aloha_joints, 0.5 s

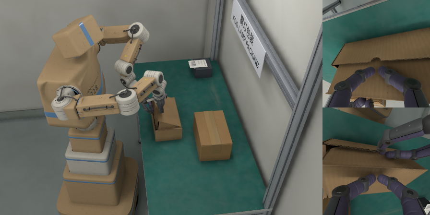R joints 102 5 -97 76 -67 19 54, 428 -2 960, -2 35 -94, -37 87 33, 2, tips 0 -9 145, 0 10 147. L joints 111 -9 -114 118 -68 -27 125, 380 21 916, 54 -16 -83, 6 99 -15, 5, tips 0 12 147, 0 -10 147. Torso joints 486. Base. Camera 576 -1431 2340, -7 72 -69, 100 9 -1
[1.945, -0.152, -1.998, 2.055, -1.183, -0.474, 2.184, 0.04, 0.000, 0.012, 0.147, 0.000, -0.010, 0.147, 1.786, 0.088, -1.687, 1.327, -1.175, 0.323, 0.943, 0.01, 0.000, -0.009, 0.145, 0.000, 0.010, 0.147, 0.486, 0.000, 0.000, 0.000]

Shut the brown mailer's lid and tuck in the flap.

[2.077, 0.166, -1.924, 2.335, -1.169, -0.414, 2.232, 0.22, 0.000, 0.023, 0.146, 0.000, -0.022, 0.147, 1.723, 0.127, -1.689, 1.423, -1.143, 0.239, 0.977, 0.04, 0.000, -0.012, 0.147, 0.000, 0.010, 0.147, 0.487, 0.000, 0.000, 0.000]
